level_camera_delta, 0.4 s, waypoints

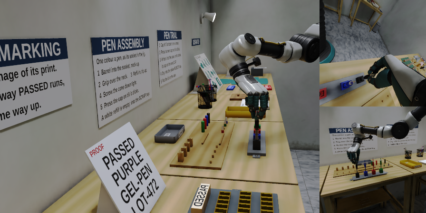R 311 265 1082, 0 100 0, 49 0 -87, 4, tips 15 35 125, 24 55 126, 6 54 126, -10 40 66, -22 39 59. Base. Camera 394, -1 20 98, 100 5 0

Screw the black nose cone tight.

R500501500500537500496t502513496i499495498m499495497r500500497l501501498
